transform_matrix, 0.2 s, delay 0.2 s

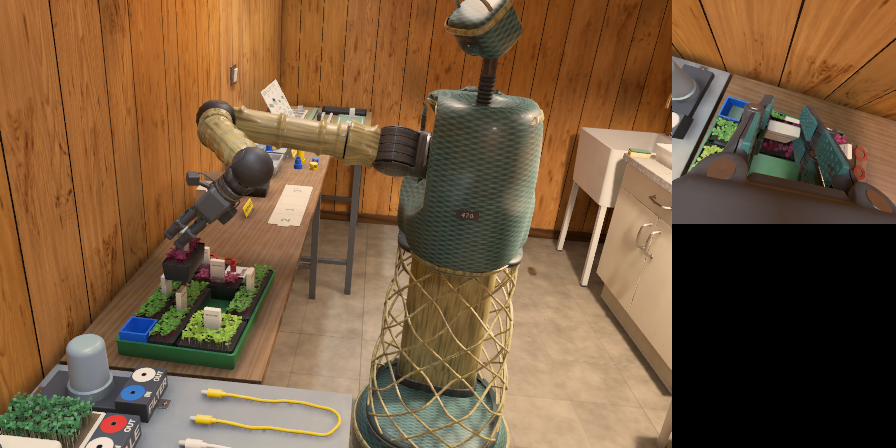R 611 -624 1057, 9 -69 -72, -99 -14 1, 36. Base. Camera 1628 -69 1575, -90 -18 -39, -22 97 6
matrix: 0.102 -0.991 0.091 0.611 -0.708 -0.136 -0.693 -0.624 0.699 0.007 -0.715 1.057; gripper: 0.036
base: 0.000 0.000 0.000

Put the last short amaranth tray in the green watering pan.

matrix: 0.087 -0.994 0.065 0.567 -0.714 -0.108 -0.692 -0.575 0.694 0.013 -0.719 1.021; gripper: 0.026
